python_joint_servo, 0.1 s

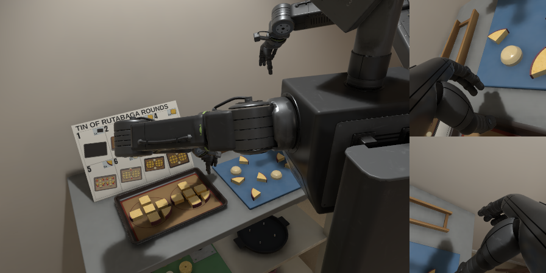R joints 123 12 -110 88 86 -69 77, 568 22 430, 0 0 -100, 100 0 0, 81, tips 13 -10 103, 18 89 104, 3 90 105, -11 90 102, -24 88 86. L joints 64 62 -99 103 45 -29 36, 491 247 79, -1 0 -100, -88 47 1, 38, tips 13 -14 104, 20 -65 106, 5 -64 105, -9 -34 55, -18 -32 50. Torso joints 863. Base. Camera -439 359 781, 85 -9 -51, -14 -99 -6
right.servo_j([2.144, 0.218, -1.923, 1.539, 1.505, -1.202, 1.346])
right.gripper.move(0.081)
right.move_thumb(0.013, -0.010, 0.103)
right.move_index(0.018, 0.089, 0.104)
right.move_middle(0.003, 0.090, 0.105)
right.move_ring(-0.011, 0.090, 0.102)
right.move_little(-0.024, 0.088, 0.086)
left.servo_j([1.108, 1.086, -1.727, 1.796, 0.791, -0.503, 0.631])
left.gripper.move(0.038)
left.move_thumb(0.013, -0.014, 0.104)
left.move_index(0.020, -0.065, 0.106)
left.move_middle(0.005, -0.064, 0.105)
left.move_ring(-0.009, -0.034, 0.055)
left.move_little(-0.018, -0.032, 0.050)
torso.move(0.863)
base.move(0.000, 0.000, 0.000)

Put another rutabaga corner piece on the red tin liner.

right.servo_j([2.143, 0.218, -1.923, 1.540, 1.505, -1.202, 1.347])
left.servo_j([1.058, 0.863, -1.618, 1.687, 0.634, -0.691, 0.898])
left.move_middle(0.005, -0.065, 0.105)
left.move_ring(-0.009, -0.034, 0.056)
left.move_little(-0.018, -0.033, 0.049)
